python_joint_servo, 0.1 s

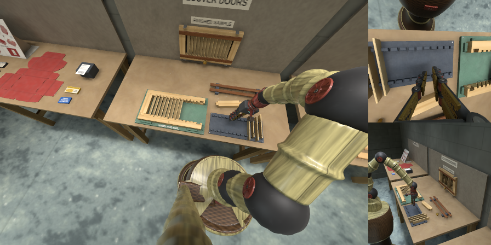R joints 17 -3 42 104 21 42 -33, 456 -56 96, 0 25 -97, 0 97 25, 16. Torso joints 267. Base. Head 11 66. Camera 35 202 847, 40 8 -91, 19 -98 0
arm.servo_j([0.289, -0.045, 0.742, 1.822, 0.367, 0.726, -0.582])
arm.gripper.move(0.016)
torso.move(0.267)
base.move(0.000, 0.000, 0.000)
head.move(0.187, 1.150)

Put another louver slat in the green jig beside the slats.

arm.servo_j([0.349, -0.046, 0.722, 1.823, 0.210, 0.701, -0.519])
